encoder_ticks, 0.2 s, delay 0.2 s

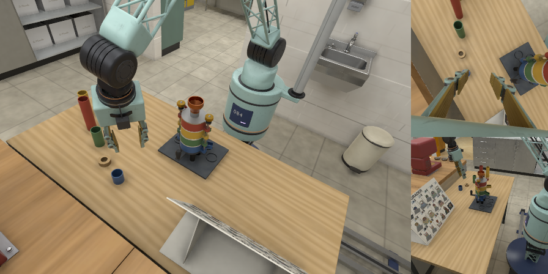R joints 7 39 94 -13 56 128, 785 -148 193, -16 -16 -97, -80 60 3, 70. Torso joints 83. Base. Camera 1129 304 774, -64 -32 -70, -54 83 11
2123,2487,3122,1906,2685,3506,70,83,0,0,2048

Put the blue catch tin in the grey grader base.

2119,2561,3076,1843,2647,3479,70,83,0,0,2048
